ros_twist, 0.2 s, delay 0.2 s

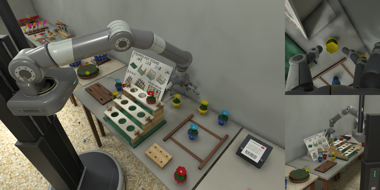R 716 328 131, -2 16 -99, 99 10 0, 63, tips 0 -44 176, 30 124 157, 0 42 178, -30 125 157. Base. Camera 583 -584 856, -9 77 -63, 100 7 -6

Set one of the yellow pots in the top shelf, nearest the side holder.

twist: {linear: {x: -0.002, y: 0.002, z: -0.089}, angular: {x: 0.00, y: 0.00, z: 0.00}}
gripper: {position: 0.068}
thumb: {thumb_x: 0.000, thumb_y: -0.013, thumb_z: 0.000}
index: {index_x: 0.000, index_y: 0.000, index_z: 0.000}
middle: {middle_x: 0.000, middle_y: 0.016, middle_z: 0.000}
ring: {ring_x: 0.000, ring_y: 0.000, ring_z: 0.000}
cmd_vel: {linear: {x: 0.000, y: 0.000}, angular: {z: 0.00}}
